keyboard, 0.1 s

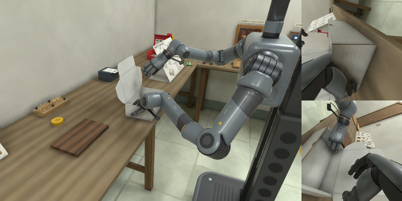R 7 433 1143, -50 82 27, -60 -10 -79, 41, tips 17 19 123, 26 76 124, 6 77 124, -15 77 121. L -83 588 946, -68 71 18, -28 -3 -96, 6, tips 15 -37 122, 25 -59 123, 6 -59 124, -14 -59 120. Base. Camera 1395, 1 47 88, 100 -2 0

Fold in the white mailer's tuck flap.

R> a2 r15 s2 k2 e4 z3 L> x6
